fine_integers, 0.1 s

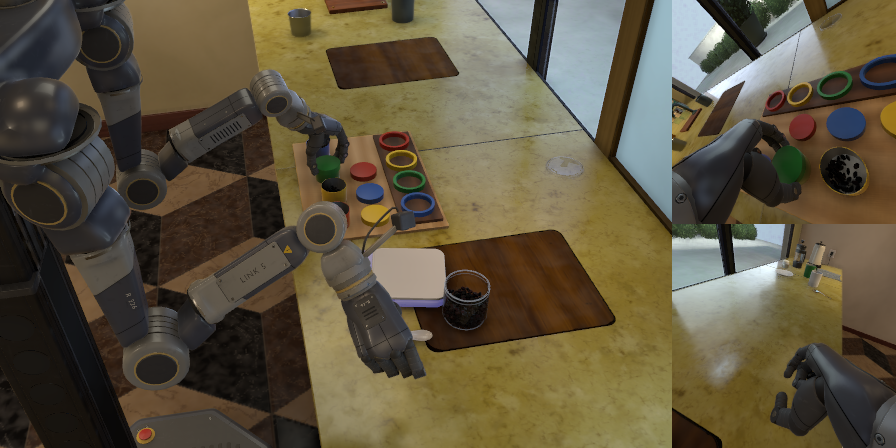R 501 -298 99, 41 5 -91, 9 -100 -1, 12, tips 17 28 106, 18 66 108, 6 43 75, -10 40 66, -21 39 59. L 452 298 48, 0 0 -100, -83 -56 0, 52, tips 15 -13 124, 24 -79 125, 6 -80 125, -10 -40 66, -21 -39 59. Base. Camera 332 -929 887, 8 77 -63, 99 -14 -5
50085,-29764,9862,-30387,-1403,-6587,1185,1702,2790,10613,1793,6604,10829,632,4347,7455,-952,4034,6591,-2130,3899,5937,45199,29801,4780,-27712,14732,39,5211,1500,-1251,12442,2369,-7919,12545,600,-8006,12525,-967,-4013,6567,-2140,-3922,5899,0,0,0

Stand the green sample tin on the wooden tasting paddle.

50094,-29757,9855,-30385,-1403,-6587,1194,1742,2768,10622,1813,6535,10823,636,4305,7493,-956,4049,6594,-2068,3901,5899,45159,29790,4825,-27713,14731,38,3547,1800,-5051,11442,2169,-6119,12245,600,-6206,12025,-968,-3988,6313,-2040,-3922,5599,26,14,0
